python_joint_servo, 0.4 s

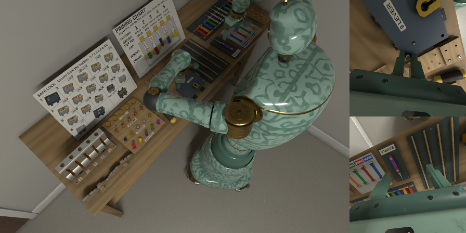R joints 119 69 -118 126 -116 97 -144, 370 -306 1048, 0 0 -100, 17 99 0, 83. L joints 84 22 -100 99 105 -93 150, 428 64 917, 0 0 -100, -69 73 0, 15. Torso joints 378. Base. Camera 28 653 1950, 25 -37 -89, -78 -63 4
right.servo_j([2.075, 1.196, -2.052, 2.205, -2.022, 1.694, -2.515])
right.gripper.move(0.083)
left.servo_j([1.458, 0.389, -1.741, 1.726, 1.826, -1.627, 2.620])
left.gripper.move(0.015)
torso.move(0.378)
base.move(0.000, 0.000, 0.000)

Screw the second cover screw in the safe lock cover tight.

left.servo_j([1.457, 0.393, -1.740, 1.726, 1.827, -1.617, 2.656])
